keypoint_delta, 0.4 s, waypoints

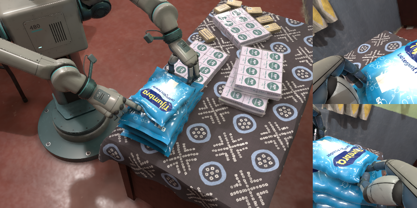R -106 711 532, 35 90 26, 79 -13 -60, 0, tips 34 76 97, 32 110 116, 5 29 74, -8 26 68, -19 29 64. L 74 687 632, -9 98 -19, -82 4 57, 46, tips 12 -16 121, 20 -78 123, 4 -76 122, -13 -70 119, -27 -72 107. Camera 822, -1 79 61, 100 1 0

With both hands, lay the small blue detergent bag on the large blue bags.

R489480484493506490493506491t499502497i498502499m500500500r500500500l501500500 L499500499503499497496500502t503501501i501503500m500500500r500500500l500500500
